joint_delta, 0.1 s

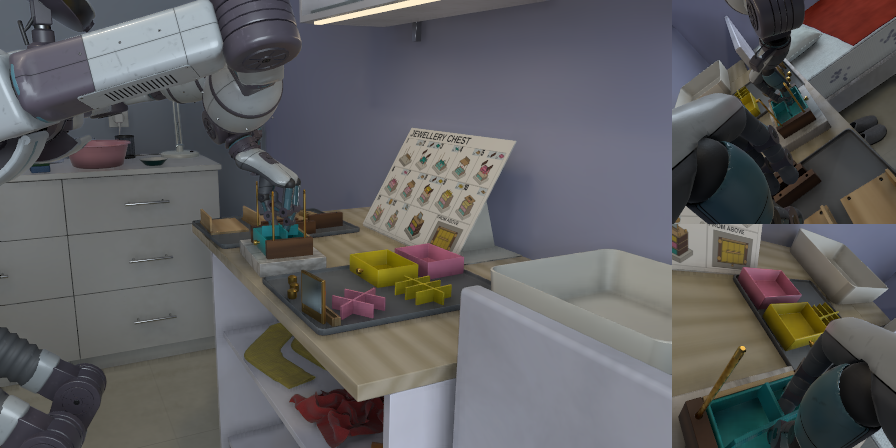R joints 144 12 -110 120 75 -98 144, 600 75 85, 1 -1 -100, 79 -61 1, 0, tips 22 45 153, 24 73 154, 9 56 79. L joints 120 91 -72 114 127 -77 -53, 541 419 221, 1 -5 -100, -22 97 -5, 23, tips 22 -36 153, 34 -79 154, 9 -80 154. Torso joints 289. Base. Camera 529 -1208 388, 15 96 -23, 99 -15 0

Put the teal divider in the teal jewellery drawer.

R502486490504488489519500t504514495i503486496m500500500 L500500500500500501500501t500500500i500500500m500501500 B500500500
